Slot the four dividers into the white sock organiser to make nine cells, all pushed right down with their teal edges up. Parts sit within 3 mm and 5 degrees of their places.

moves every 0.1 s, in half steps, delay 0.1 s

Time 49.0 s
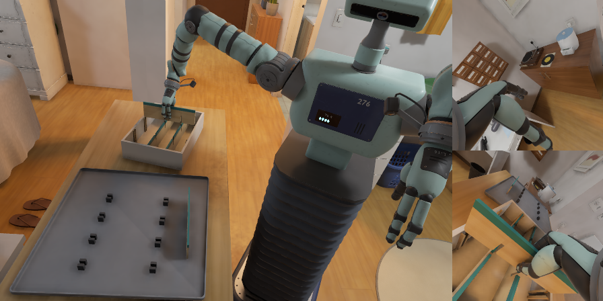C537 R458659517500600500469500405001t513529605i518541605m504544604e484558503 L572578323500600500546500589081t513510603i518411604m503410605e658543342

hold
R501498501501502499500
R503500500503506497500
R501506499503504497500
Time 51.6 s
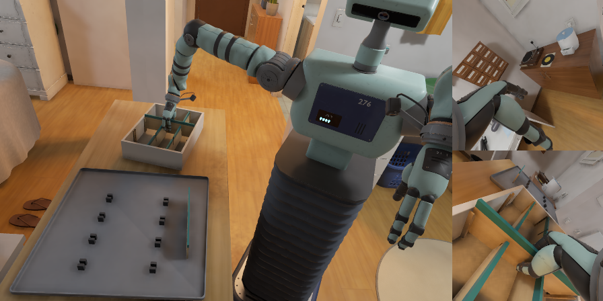C537 R458676517499600503467502406001t513529605i517541605m503544604e483571507 L573578323500600500546500589081t513510603i518411604m503410605e658543342

R500514500
R501512501
R501508501
hold
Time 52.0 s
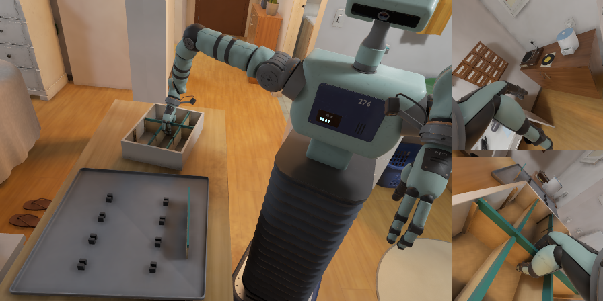C537 R458679517499600503467502406001t513529605i517541605m503544605e483573507 L572578323500600500546500589081t513510603i518411604m503410605e658543342

hold
hold
R501500501499500501500
R501502501500500503500
R501504501
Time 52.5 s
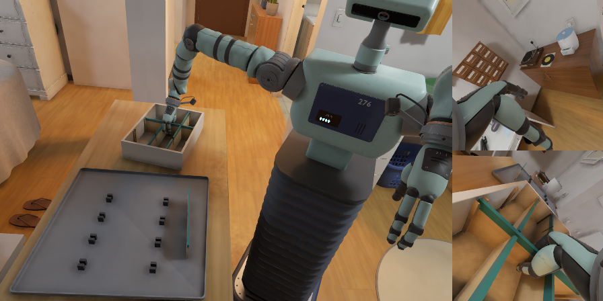C537 R458679517498600502467502405001t513529605i517541605m503544605e483574507 L572578323500600500546500589081t513510603i518411604m503410605e658543342

hold
R501504501
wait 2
R500502503t503509497i500497499
Rt499500500i500501500m500499500
R501500501t500499500m500501500
Rt500498500i500502501m500502500
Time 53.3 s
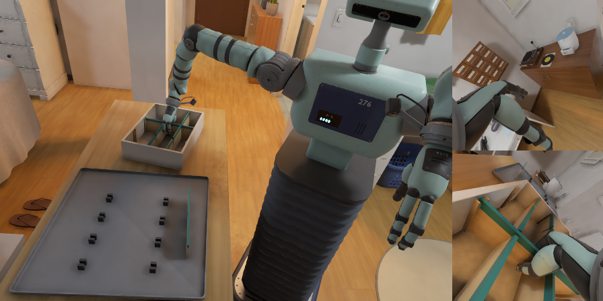C537 R458680517498600503467502406001t513529605i518541605m503544605e483574507 L573578323500600500546500589081t513510603i518411604m503410605e658543342

Rt501499500i500503501m500503500
Rt501498500i500504501m500504500
R501498501t500493499i500514500m500511500
Rt500494499i500512499m500513500
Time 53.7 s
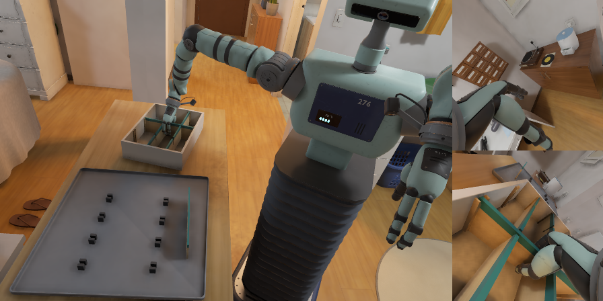C537 R458680517498600503467502406006t513526605i517543606m504546605e483574507 L572578323500600500546500589081t513510603i518411604m503410605e658543342

Rt499497499i500511499m500513500
R501484501t500501500m499509501
R501460501i500502500
R500434500
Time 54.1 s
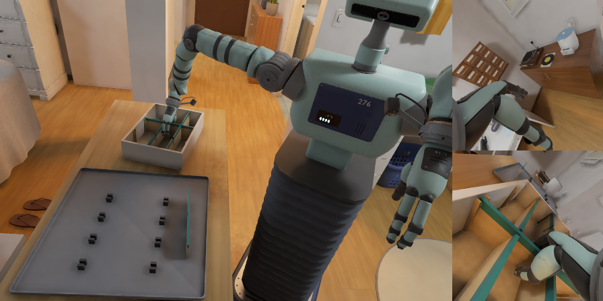C537 R458679517498600503467502406023t513521604i517555605m504559605e483573507 L572578323500600500546500589081t513510603i518411604m503410605e658543342

R500408500m499500500
R505400486499492499500m499499500
R516412452498476496500m499498500
R525434421498462493500m500496500
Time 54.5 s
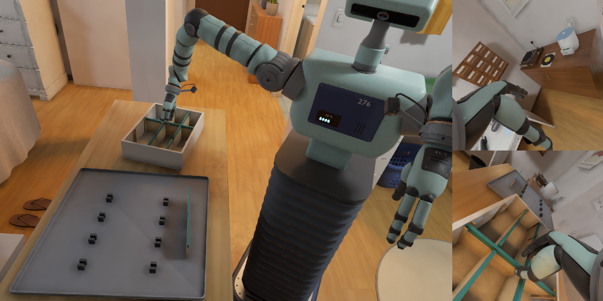C537 R458662516497600503470502405023t513523605i517556605m503561605e484558503 L572578323500600500546500589081t513510603i518411604m503410605e658543342

R529460400497452492500m500496500
R533480390496446489500
R534490386499444489500
R533492388501444490500
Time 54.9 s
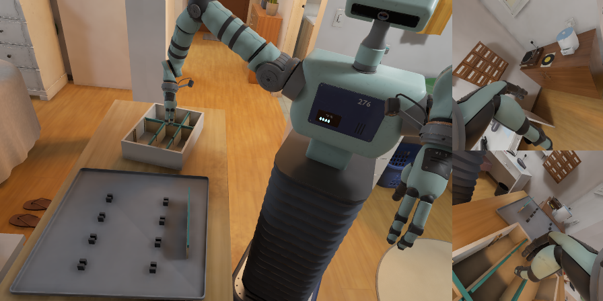C537 R464653495502600502503502400020t513523605i517556605m503557605e487546497 L572578323500600500546500589081t513510603i518411604m503410605e658543342

R534494386501444490500
R534494386501446490500
R534496386502446491500
R537496386502444491500
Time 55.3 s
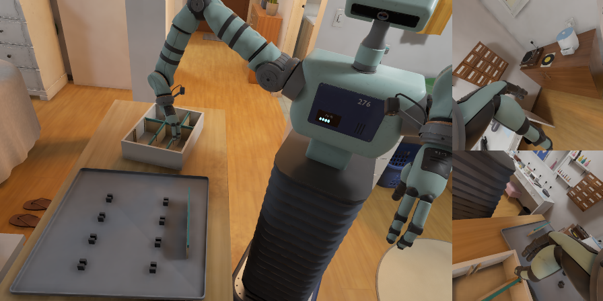C537 R471653470508600505543501410020t513523605i517556605m503556605e486545494 L572578323500600500546500589081t513510603i518411604m503410605e658543342

R538496384502444491500
R536496387504446493500
R530494391505446494500e465662528
R527496391505448497500
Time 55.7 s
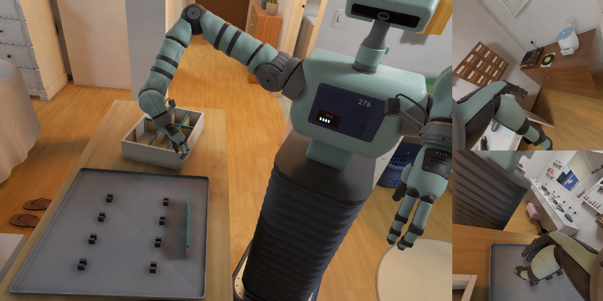C537 R479653442511598513580499440020t513523605i517556605m503556605e479570499 L572578323500600500546500589081t513510603i518411604m503410605e658543342

R531500383507446498500
R534502383508446499500
R538504382507444501500
R536510393506448500500
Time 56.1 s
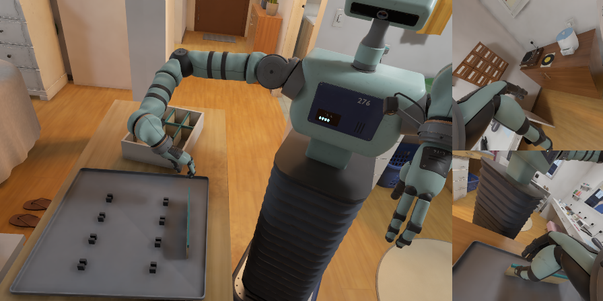C537 R484654421507597522596499472020t513523605i517556605m503556605e474591482 L572578323500600500546500589081t513510603i518411604m503410605e658543342

R532520413506458500500
R523526441504470501500
R512530468500482503500
R506526487499492501500
